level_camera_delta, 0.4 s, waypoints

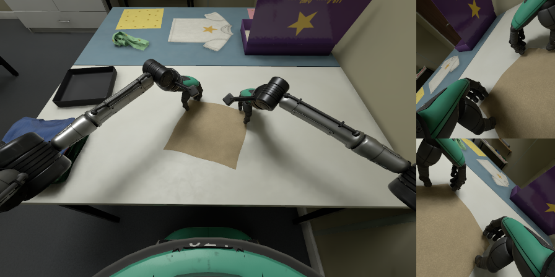R 131 495 424, 1 100 1, -10 -1 99, 48, tips 15 15 125, 21 78 125, 4 78 125, -13 79 122, -28 81 109. L -60 493 479, 1 100 1, -56 2 -83, 47, tips 15 -16 124, 21 -78 125, 4 -78 125, -13 -79 122, -28 -81 110. Base. Head 0 51. Camera 1298, 0 84 54, 100 0 0

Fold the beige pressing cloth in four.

R498511498500500500499t500500500i500500500m500500500r500500500l500500500 L501511499499500500501t500500500i500500500m500500500r500500500l500500500 B500500500 E500500
